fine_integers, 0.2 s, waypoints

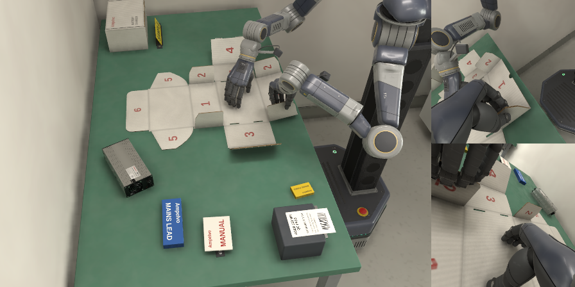R 445 -15 16, 1 1 -100, 59 81 1, 80, tips 15 -3 125, 21 91 126, 4 93 125, -12 95 122, -28 96 107. L 321 110 74, -5 1 -100, 3 100 0, 0, tips 15 -39 124, 21 -52 124, 4 -52 126, -12 -52 122, -28 -51 110. Base. Camera 705 1146 1019, -9 -68 -72, -99 15 -1
44528,-1520,1643,9721,29799,149,7978,1480,-254,12452,2102,9137,12551,392,9312,12470,-1223,9515,12185,-2786,9601,10656,32148,11015,7379,-403,-30908,-81,0,1533,-3949,12444,2124,-5181,12441,440,-5223,12584,-1244,-5215,12227,-2841,-5142,10981,0,0,0

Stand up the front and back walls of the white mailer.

44452,-1653,516,9708,29844,130,6500,1479,302,12502,2103,9238,12551,390,9263,12568,-1225,9532,12174,-2774,9626,10690,34119,10913,8547,-334,-30498,-2,0,1891,-6803,11154,2010,-4077,11926,457,-4274,12111,-1139,-4628,11933,-2627,-4836,10875,-12,4,-1
